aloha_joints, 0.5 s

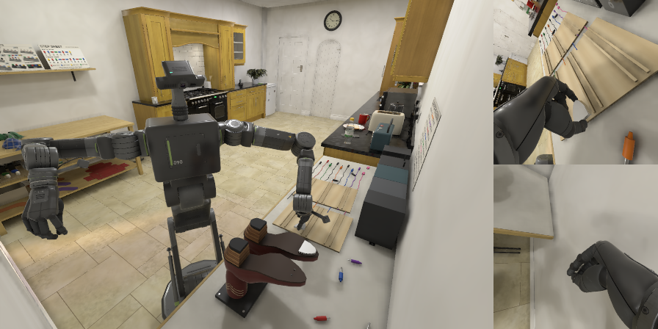R joints 96 109 -82 136 -98 69 -152, 295 -406 310, -2 0 -100, 100 1 -2, 0, tips 11 46 122, 24 48 124, 0 54 128, -12 51 122, -27 53 110. L joints 66 69 -96 99 72 -102 154, 286 457 63, -19 -13 -97, 54 -84 0, 25, tips 15 -20 125, 15 -75 125, 6 -44 69, -10 -40 61, -21 -40 55. Torso joints 392. Base. Camera 971 -72 778, -84 31 -44, 35 94 0
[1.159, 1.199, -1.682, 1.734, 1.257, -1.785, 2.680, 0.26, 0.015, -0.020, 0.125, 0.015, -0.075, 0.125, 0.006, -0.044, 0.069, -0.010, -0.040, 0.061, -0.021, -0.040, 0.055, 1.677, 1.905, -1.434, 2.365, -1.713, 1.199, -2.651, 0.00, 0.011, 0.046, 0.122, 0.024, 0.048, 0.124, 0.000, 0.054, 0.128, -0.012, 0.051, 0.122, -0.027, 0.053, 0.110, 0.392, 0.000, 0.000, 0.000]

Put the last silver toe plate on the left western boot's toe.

[1.504, 1.027, -1.777, 1.818, 1.273, -2.000, 2.521, 0.10, 0.016, -0.028, 0.123, 0.016, -0.066, 0.124, 0.006, -0.044, 0.064, -0.010, -0.041, 0.057, -0.021, -0.041, 0.052, 1.677, 1.905, -1.434, 2.365, -1.713, 1.198, -2.651, 0.00, 0.015, 0.065, 0.113, 0.022, 0.038, 0.119, 0.000, 0.048, 0.125, -0.012, 0.052, 0.122, -0.027, 0.053, 0.110, 0.392, 0.000, 0.000, 0.000]
